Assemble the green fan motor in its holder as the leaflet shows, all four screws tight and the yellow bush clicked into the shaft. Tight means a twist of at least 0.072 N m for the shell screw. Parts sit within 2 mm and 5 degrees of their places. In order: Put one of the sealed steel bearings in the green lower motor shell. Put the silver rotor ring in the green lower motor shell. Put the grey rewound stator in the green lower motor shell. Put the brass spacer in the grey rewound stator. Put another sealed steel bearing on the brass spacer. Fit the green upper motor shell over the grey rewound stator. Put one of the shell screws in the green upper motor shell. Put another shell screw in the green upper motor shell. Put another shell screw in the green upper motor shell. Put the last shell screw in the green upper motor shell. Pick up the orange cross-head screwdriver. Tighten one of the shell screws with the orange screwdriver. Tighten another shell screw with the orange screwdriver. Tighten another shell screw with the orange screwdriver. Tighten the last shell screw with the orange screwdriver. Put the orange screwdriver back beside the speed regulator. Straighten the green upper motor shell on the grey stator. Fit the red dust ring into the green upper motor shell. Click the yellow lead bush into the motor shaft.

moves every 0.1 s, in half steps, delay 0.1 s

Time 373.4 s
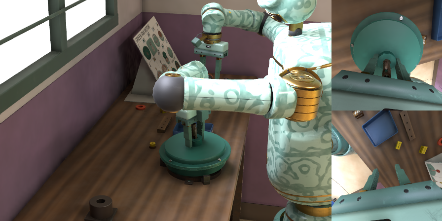C522 R541658718500600500413500549046e596618763 L525681633509599507567489574047e505614560

L500488494500506500500
L500488492500512500500
L497488489501516501500
L494490486501516501500
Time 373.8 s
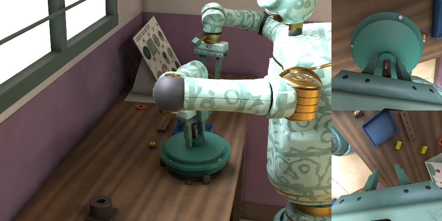C522 R542658718500600500413500549046e596618763 L526681632509599506570489570047e505615559

L492490488501514501500
L494490489501512501500
L497490492501512501500
L494490489501512501500
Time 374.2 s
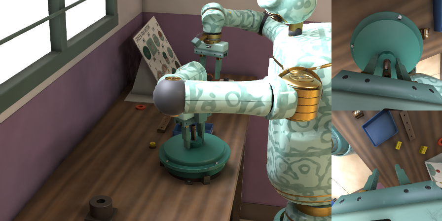C522 R541658718500600500413500549046e596618763 L525681630509599506576489563047e505616557

L495490490501510501500
hold
L497488500500500500500
hold
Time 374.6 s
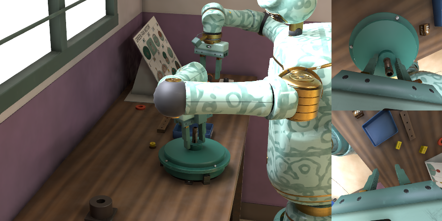C522 R542658718500600500413500549046e596618763 L525681629510599506580489559047e505616556

hold
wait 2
L493492496499500504500
L494492498498500506500
L496492499496500507500
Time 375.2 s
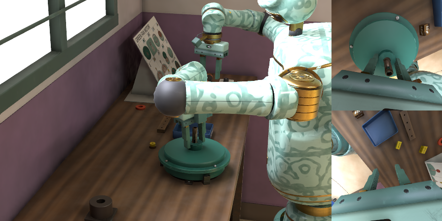C522 R542658718500600500413500549046e596618763 L525681629510599506580489559047e505616556

L497492500496500507500
L499494501496502507500
L500494503496502507500
L502494504496502507500
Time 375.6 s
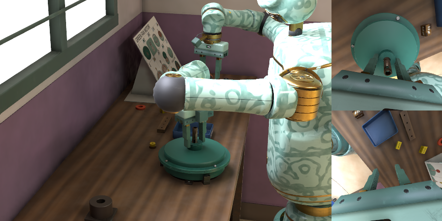C522 R541658718500600500413500549046e596618763 L525681629506600503580493559047e505614558

L502494504498500506500
L502496504499500504500
hold
hold
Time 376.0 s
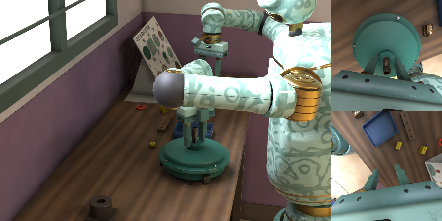C522 R541658718500600500413500549046e596618763 L525680629503600501581497559047e505612561

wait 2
L503496505e500504506
L505496507
L505498510
hold
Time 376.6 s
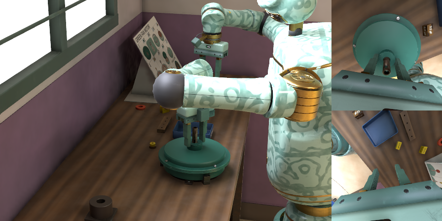C522 R541657718500600500413500549046e596618763 L525680629502600500581498559047e505613561

L505498507500500500500
hold
hold
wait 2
R482508514500470500500 L503498503
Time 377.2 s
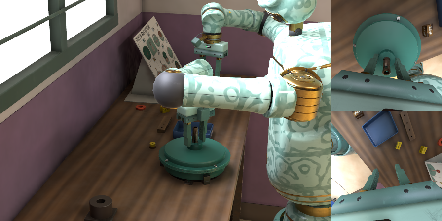C522 R541657718500600500413500549046e596618763 L525680630502600500581498559047e505612562

R465516525503438500500 L500500500501500501522
R455518530504426498500
R453518528504424498503 L501496499
R452518527501424499500 L501472499
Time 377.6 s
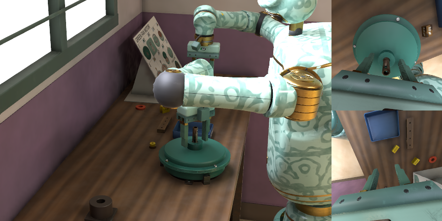C522 R534661723501600502400500509046e593618763 L525680630502600500581499559069e505613561

R453518528503424500500 L500444500
R455518530504424498500 L500430500
R453518528504424498500 L500430492
R453518528503424497500 L492444461
